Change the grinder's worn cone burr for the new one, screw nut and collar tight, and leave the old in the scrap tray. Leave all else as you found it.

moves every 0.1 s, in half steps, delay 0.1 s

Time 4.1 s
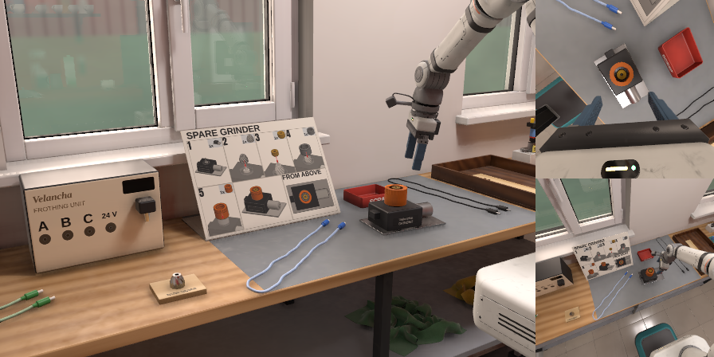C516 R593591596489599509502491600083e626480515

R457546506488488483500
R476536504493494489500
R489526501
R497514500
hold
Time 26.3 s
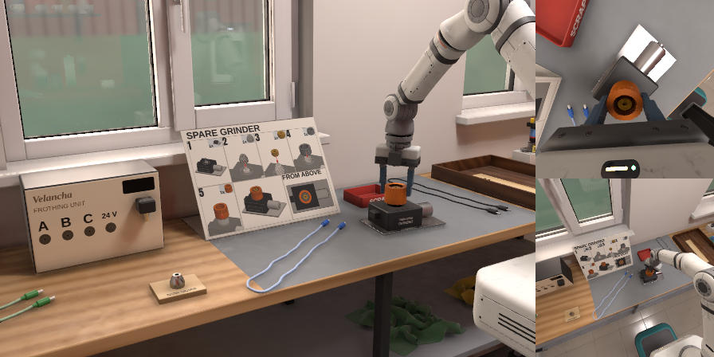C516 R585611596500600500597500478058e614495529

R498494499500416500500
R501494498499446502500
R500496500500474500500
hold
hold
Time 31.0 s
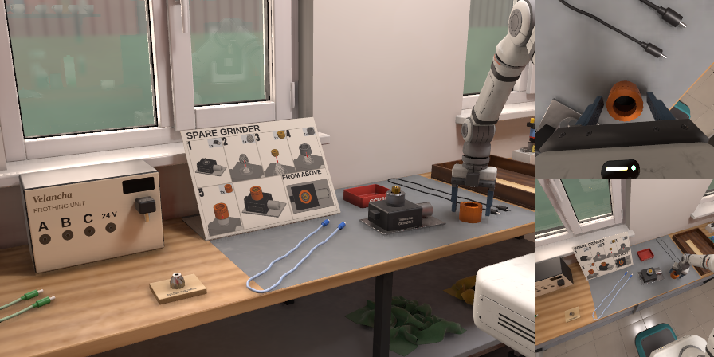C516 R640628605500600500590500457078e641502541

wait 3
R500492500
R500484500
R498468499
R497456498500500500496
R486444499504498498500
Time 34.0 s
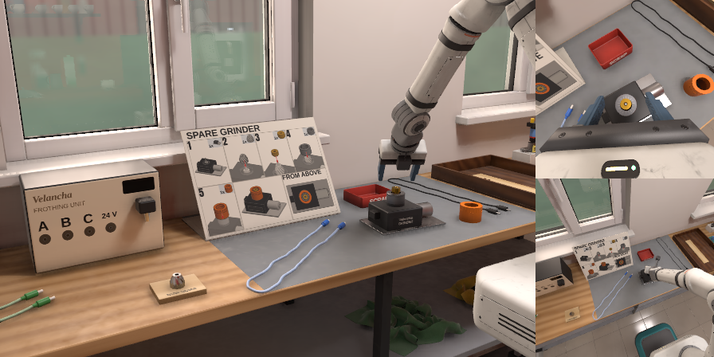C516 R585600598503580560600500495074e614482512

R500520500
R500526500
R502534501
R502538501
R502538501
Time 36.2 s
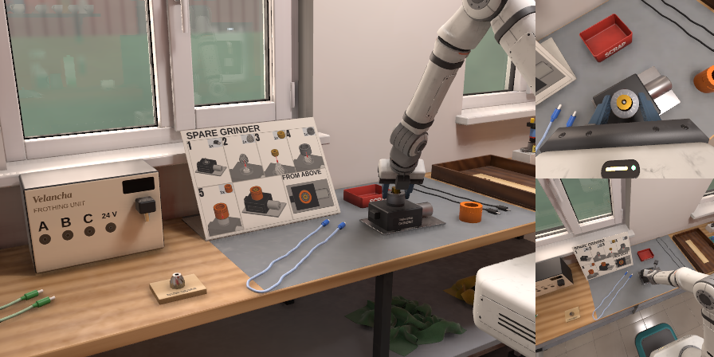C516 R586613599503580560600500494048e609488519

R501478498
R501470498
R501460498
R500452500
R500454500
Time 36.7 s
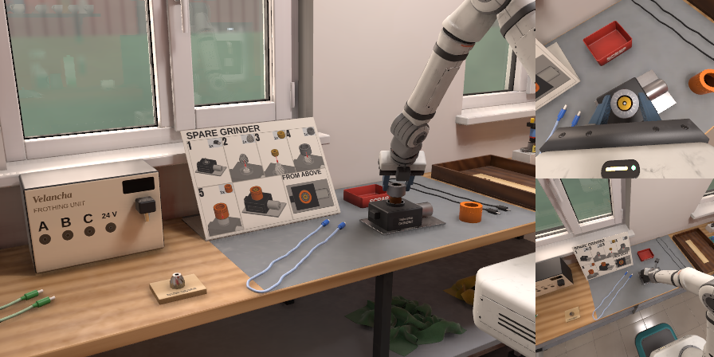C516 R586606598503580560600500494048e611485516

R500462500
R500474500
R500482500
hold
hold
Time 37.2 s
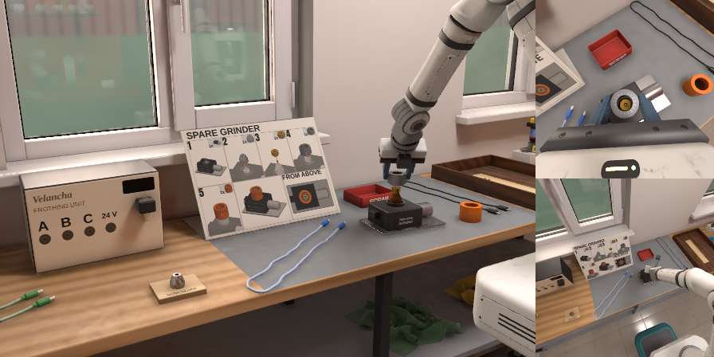C516 R586599598503580560600500494048e614481511

hold
R495496496501498498500
R489494489501496498500
R475492473500494500500
R464494459500490500500
R447498441500486500500
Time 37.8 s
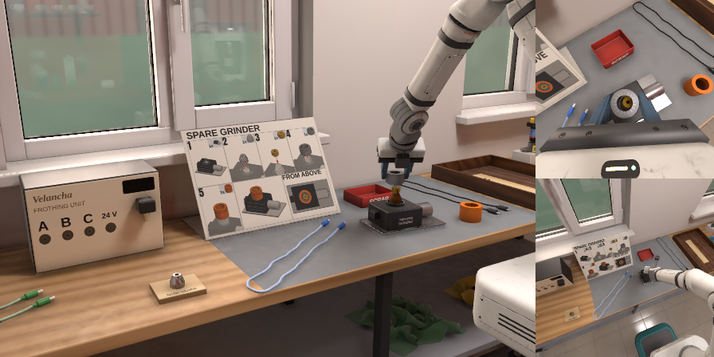C516 R583598596503580560600500496048e614481510

R435504431500482500500
R431518425499480502500
R433530427499480502500
R438548430500480500500
R440558434500480500500
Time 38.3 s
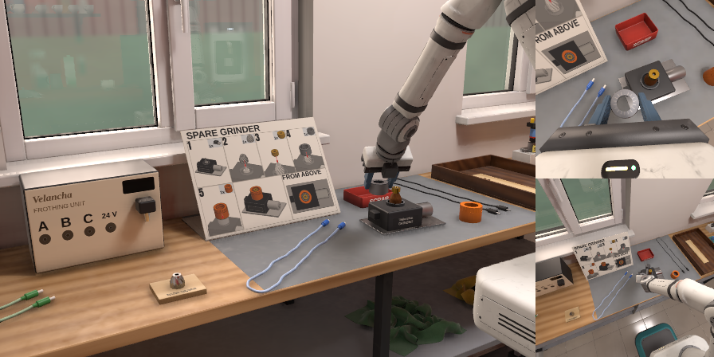C516 R566602578492580560599500513048e605480503

R446566442500484500500
R456568452500486500500
R469570465500490500500
R480568477499494502500
R490558490
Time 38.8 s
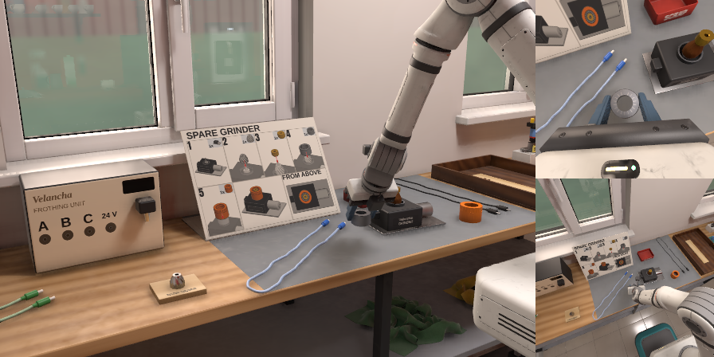C516 R555620566485580559597500525048e592490506

R498546496500498500500
R501530498
R501518498
R500508500
hold
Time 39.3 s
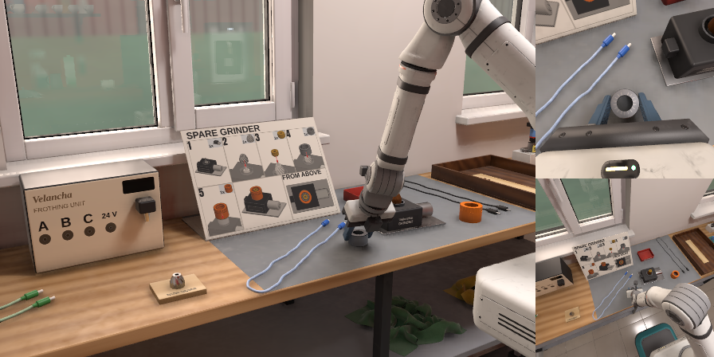C516 R554629565485580558597500526048e588495510

R502500501
hold
hold
R500500500500500500520
hold
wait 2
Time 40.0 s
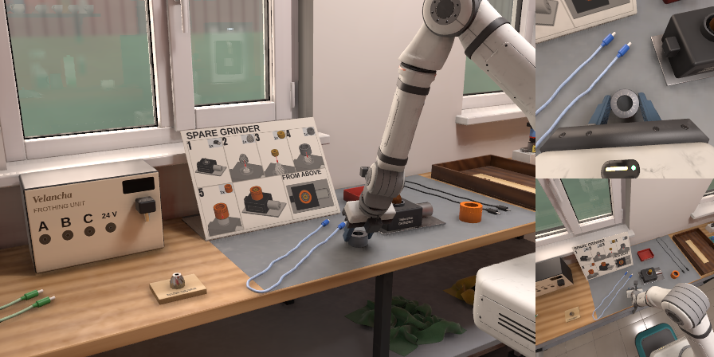C516 R554629565484580558597500526053e588495510

hold
hold
hold
hold
R501494498
R501484498
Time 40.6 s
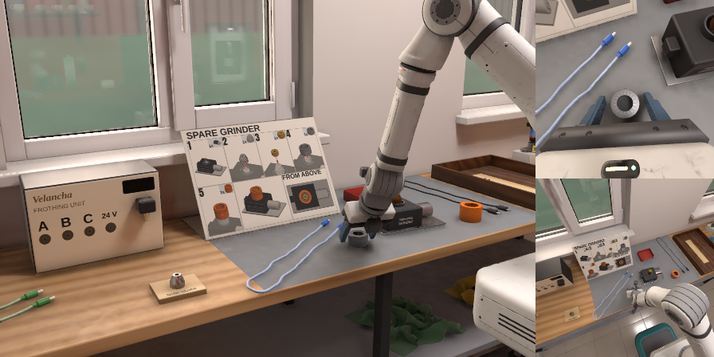C516 R554629565484580558597500526068e588495510

R502466501500502500500
R502454501499504502479
R505444507494516511500
R510442510488530518500
R516446518482552529500
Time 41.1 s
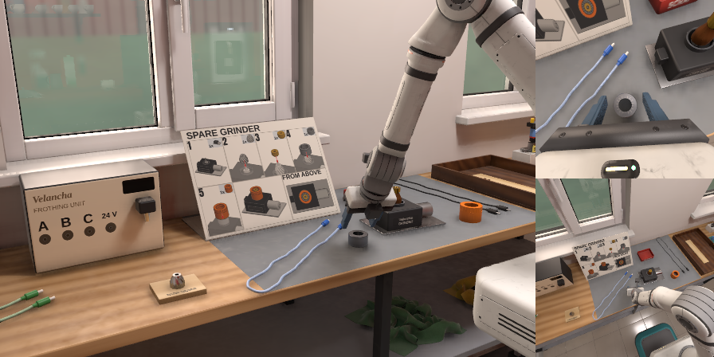C516 R555619566485581557598505519059e593489506

R521454522477570535500
R526460525473582540500
R526462525472586542500
R527462524473588540500
R526464525475590539500
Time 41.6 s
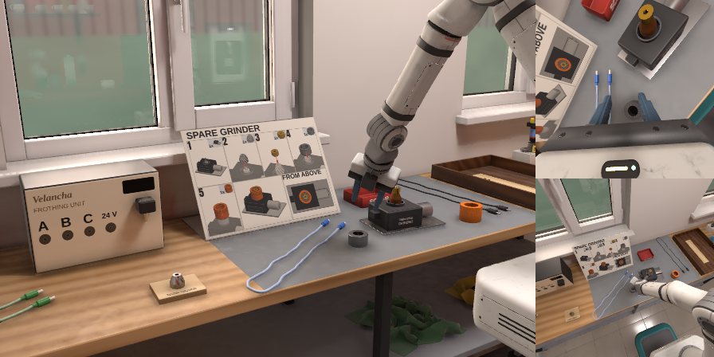C516 R561608572491588547583533454047e603482504

R526464525476594537500
R527464527476598534500
R529462525475598531500
R527464527476600530500
R529468528479602527500
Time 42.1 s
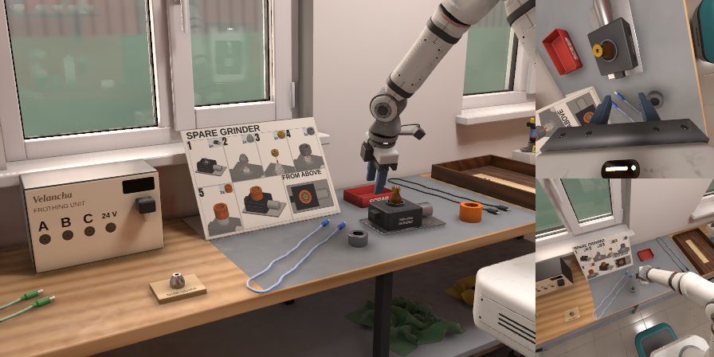C516 R568599578496594533510533406047e610480505

R531476532479602524500
R534486534480602522500
R537494537479604519500
R537500537480606515500
R536500539480606512500
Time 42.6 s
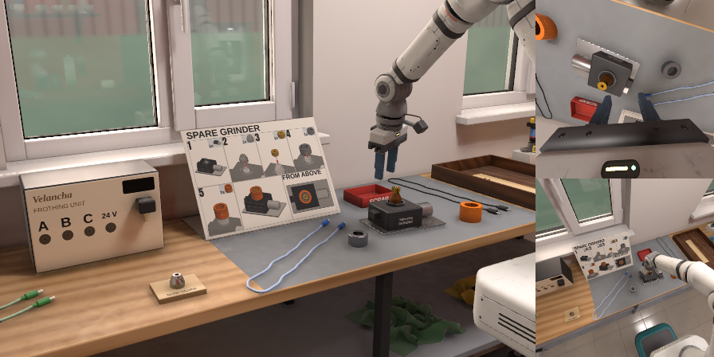C516 R576594586499599517427511433047e614481511

R536502539483604509500
R535504536484598508500
R530512529486582504500
R523520523488562503500
R513522513494538501500
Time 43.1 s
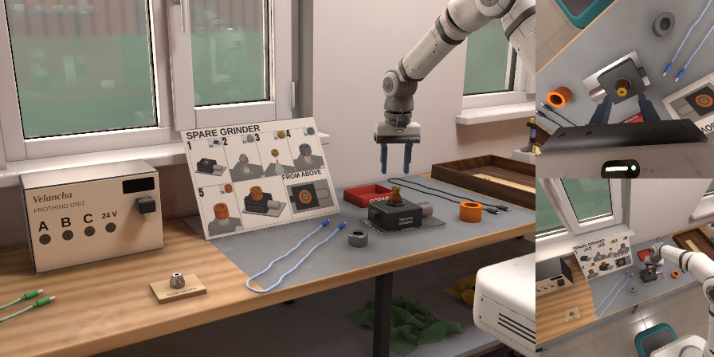C516 R584596595500600502400500507047e616487521

R505520507497518500500
R502512501500506500500
R500506500
hold
hold
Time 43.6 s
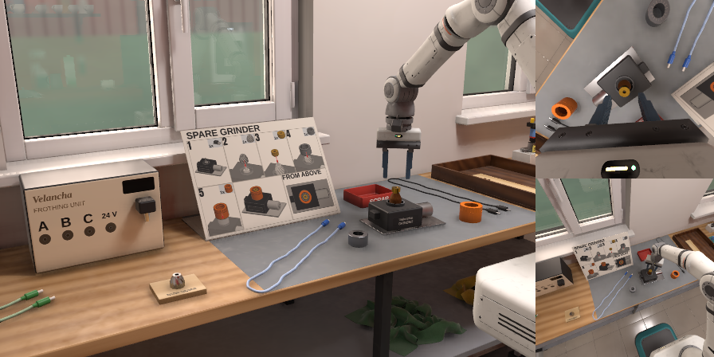C516 R585600596500600500402500520047e616490525

hold
hold
R500502500
R500506500
R500514500
R501522498
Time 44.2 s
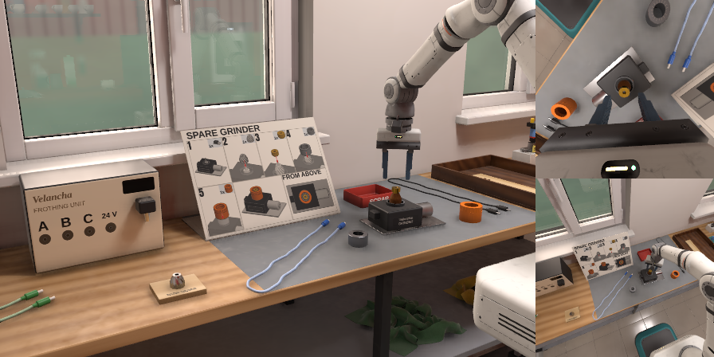C516 R585600596500600500402500520047e616490525

R501528498
R500532500
R500530500
R501526498
R500516500
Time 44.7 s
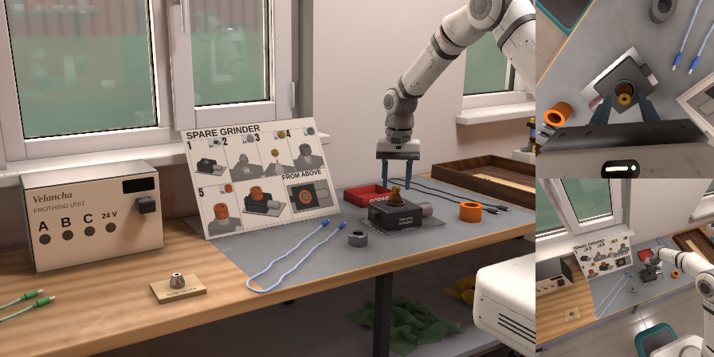C516 R585608596500600500402500520047e615494528

R500510500
hold
hold
R500500500500500500464
hold
hold
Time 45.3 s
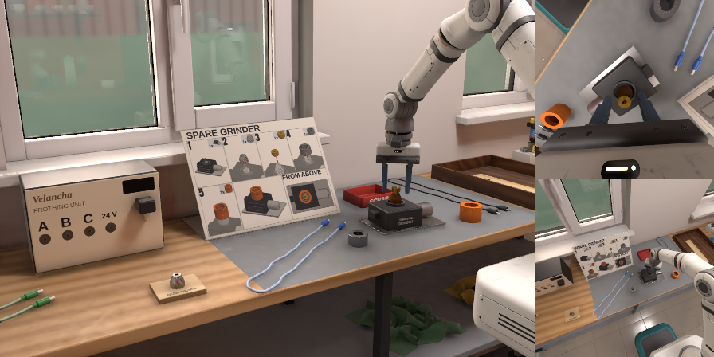C516 R585610596500600500402500520047e614494529

hold
hold
hold
hold
hold
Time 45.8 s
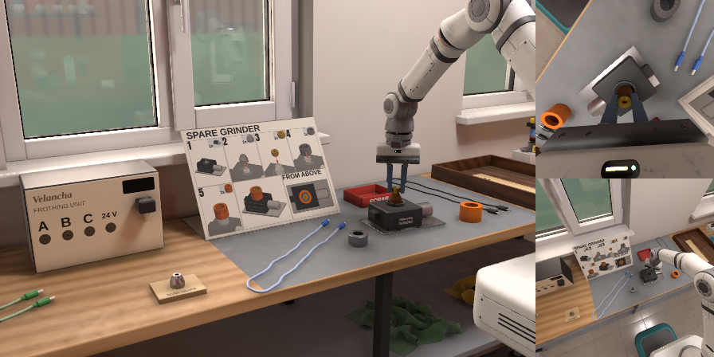C516 R586610596500600500402500520022e614494529

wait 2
R500498500500474500500
R500498500500446500500
R500498500500416500500
R500498500500398500500
R500498500500390500500
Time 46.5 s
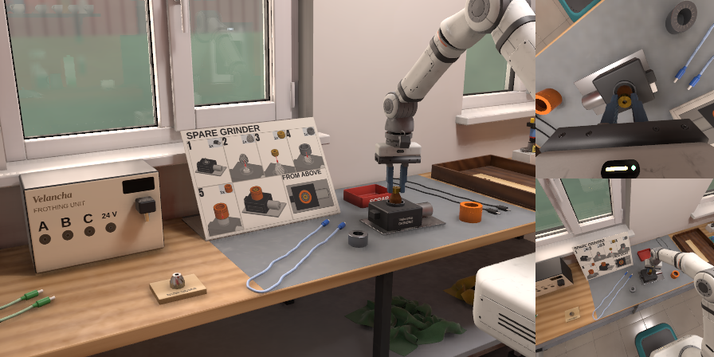C516 R585610596500600500402500479022e614494529

R500498500500388500500
R500498500500388500500
R500498500500388500500
R502498501500388500500
R502498501500386500500
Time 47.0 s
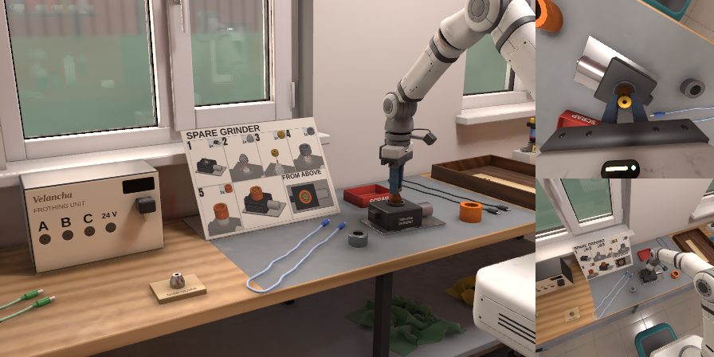C516 R585610596500600500462500408022e614494529

R502498501500386500500
R502498501500388500500
R502498501500388500500
R502498501500388500500
R502498501499388502500
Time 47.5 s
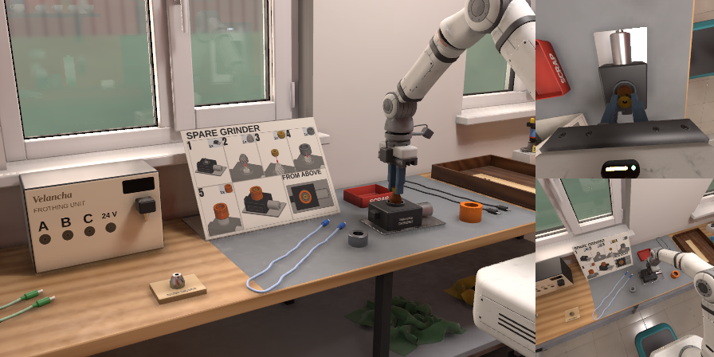C516 R585610596500600500547500412022e614494528

R502498501499388502500
R500498503500386500500
R500498503502390501500
R500498503502408501500
R500498503502432501500
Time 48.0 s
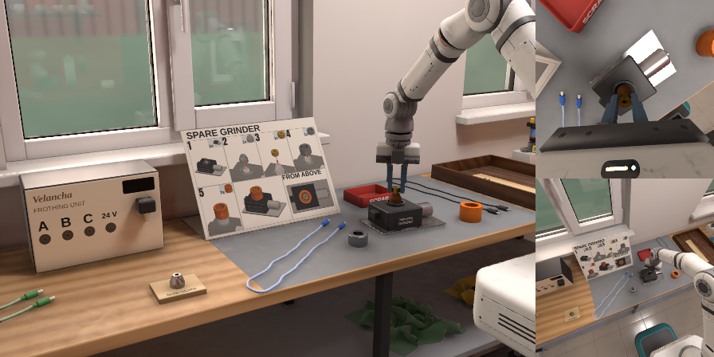C516 R585609596500600499600500497022e614494529

R500498503502464501500
R500498503502486501500
hold
hold
R500498503502502501514
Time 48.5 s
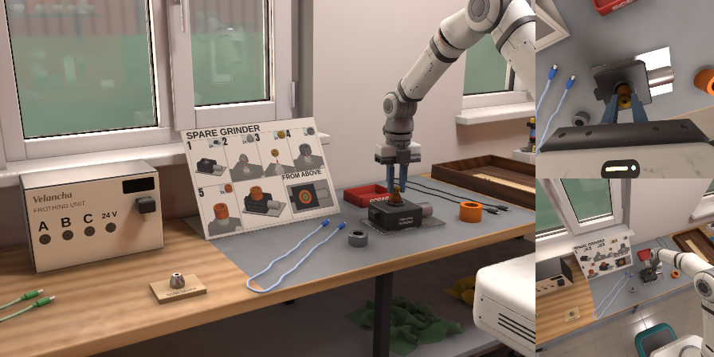C516 R586609596500600500598500521022e614494529

R500498503502502501513
hold
hold
hold
hold
R500500500500504500500
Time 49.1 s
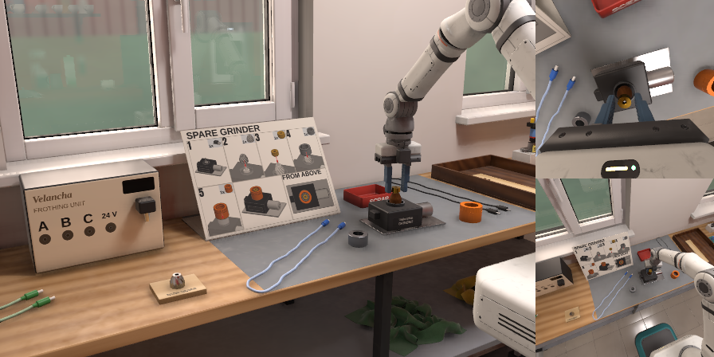C516 R586609596500600500598500520035e615494528

R500500500500528500500
R500500500500556500500
R498500499500586500500
R498500499500606500500
R500500500500616500500
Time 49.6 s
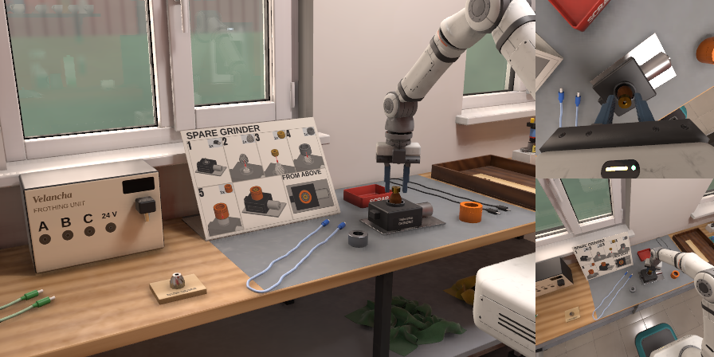C516 R585609596500600500597500476035e615494528

R500498500500618500500
R501498498500618500500
R500498500500620500500
R500500500500620500500
R500500500499618502500
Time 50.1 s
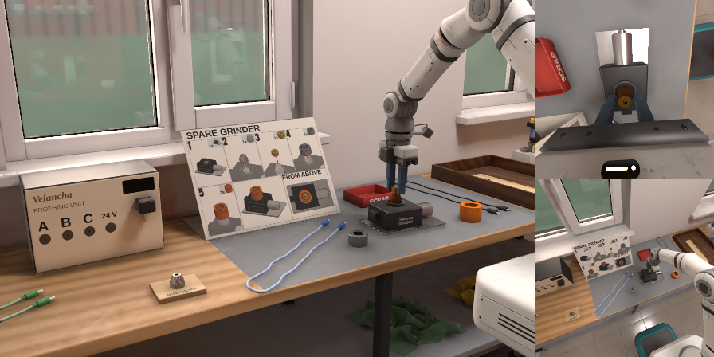C516 R585609596500600501520501402035e614494528

R501500498499618502500
R501500498498618499500
R500500500498620499500
R499500502500620500500
R500498500500618500500
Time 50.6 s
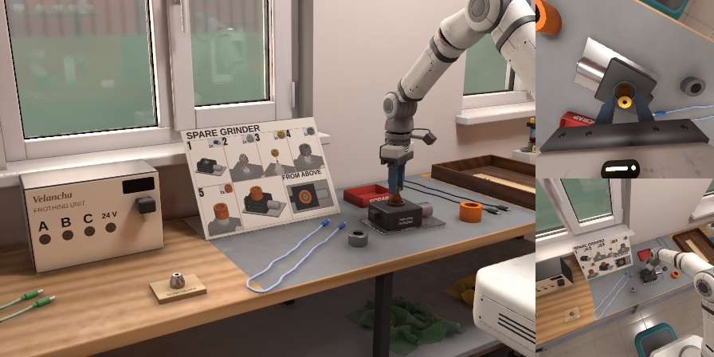C516 R585609596500600500427500432035e614494529

R501498498500618500500
R500500500500618500500
R500500500500620500500
R500500500500620500500
R500500500500618500500
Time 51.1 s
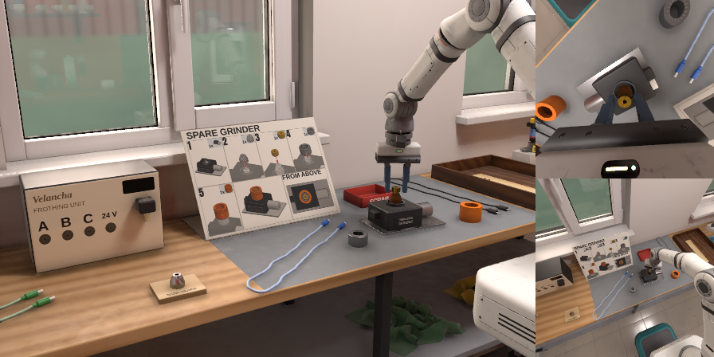C516 R585609596500600500404500528035e614494528

R500500500500618500500
R500500500500618500500
R500498500500620500500
R501498498500618500500
R500500500500618500500
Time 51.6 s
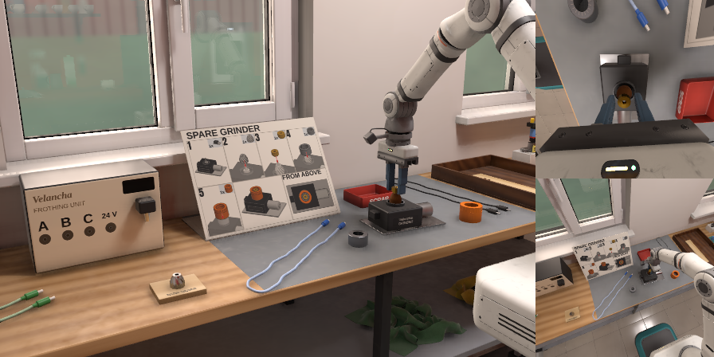C516 R585609596500600500474500596035e614494528

R500500500500616500500
R500500500500596500500
R500498500500572500500
R501500498500540500500
R500500500
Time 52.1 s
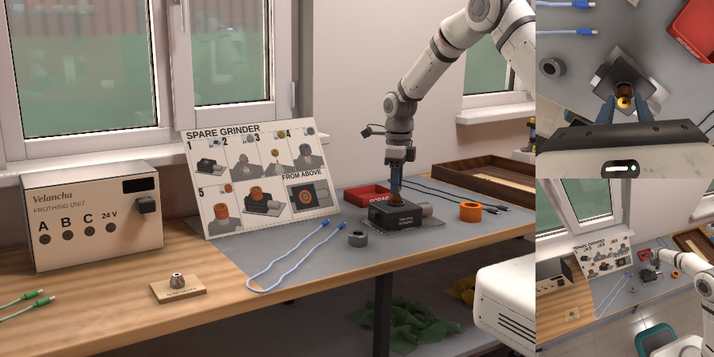C516 R585609596500600500543500590035e614494529

hold
R500498500500498500476
hold
hold
hold
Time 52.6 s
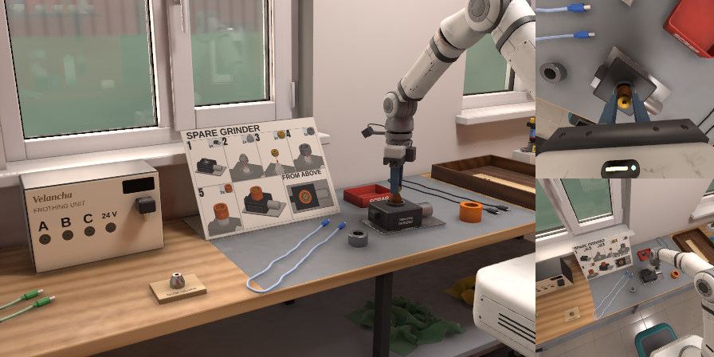C516 R585609596500600500545500589023e614494529

hold
hold
R500500500500496500500
R500500500502474501500
R500500500502444501500
R500500500500414500500
